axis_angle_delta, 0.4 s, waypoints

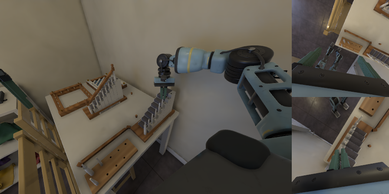R 532 -363 240, -24 12 -96, 47 88 -1, 6. L 440 175 451, 0 0 -100, 47 -88 0, 110. Base. Head -29 38. Camera 175 -42 606, 69 -39 -62, -49 -87 0

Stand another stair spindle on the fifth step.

right position: -0.1 0.0 -0.8; rotation: 0.85 -0.45 0.26 0.8; gripper: 0.0
left position: 0.0 0.0 0.0
base: 0.0 0.0 0.0
head: -0.5 0.0
